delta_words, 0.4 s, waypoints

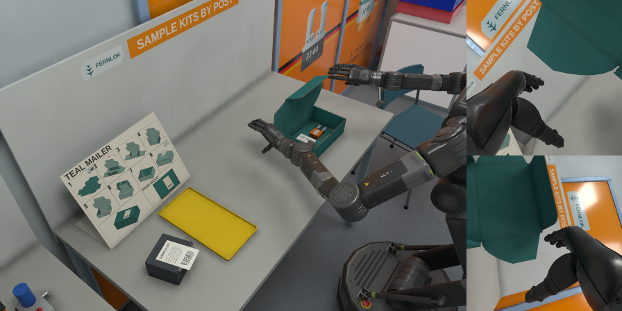R 443 911 1518, -58 45 69, -79 -53 -32, 96, tips 15 -12 123, 21 104 125, 4 106 125, -12 107 122, -28 104 102. L 87 1009 1245, -61 64 47, 31 74 -60, 96, tips 15 12 123, 21 -106 124, 4 -107 125, -13 -107 122, -28 -104 102. Base. Camera 1125, -1 66 75, 100 2 0

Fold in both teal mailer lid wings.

R right 11 down 40 away 73 tipnear 22 cw 9 tipleft 9t500500500i500502500m500500500l500500500 L right 0t500500500i500500500m500500500r500500500l500500500 B500500500
